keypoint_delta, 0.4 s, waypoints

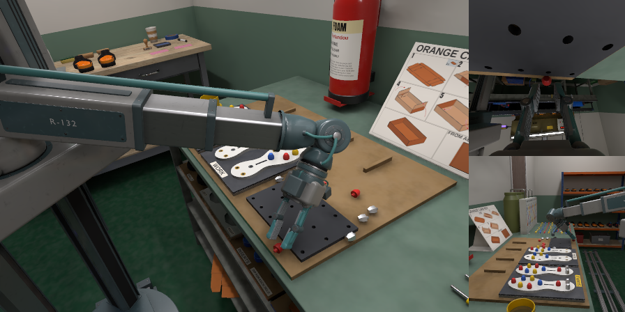R 36 478 419, -51 73 -46, 67 0 -74, 26. Base. Camera 525, -7 54 84, 99 12 0

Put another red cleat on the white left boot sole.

R499516501502502500502502500 B500500500
